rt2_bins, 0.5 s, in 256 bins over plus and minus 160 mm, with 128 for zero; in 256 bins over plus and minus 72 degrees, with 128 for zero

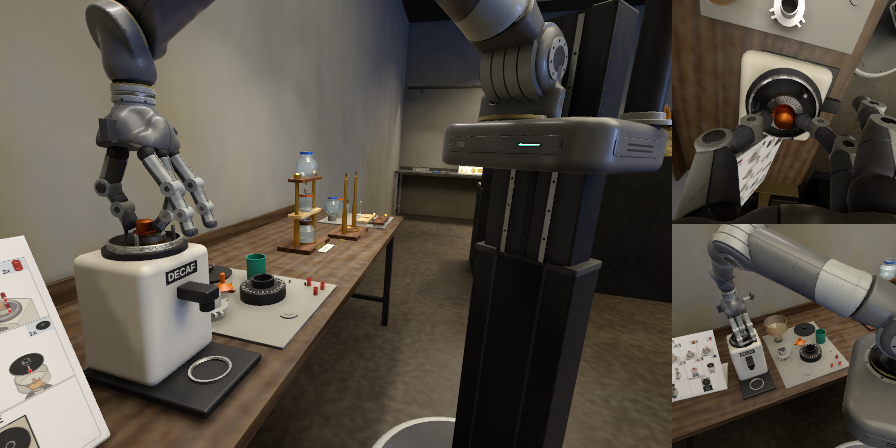R 670 -252 269, 0 0 -100, -74 67 0, 30, tips 0 -28 176, 30 97 175, 0 25 178, -30 97 175. Base. Camera 712 381 388, -54 -81 -21, -84 55 3

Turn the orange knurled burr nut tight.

0 127 127 128 128 128 210 200 128 128 128 128 142 119 128 128 128 128 142 119 128 128 128
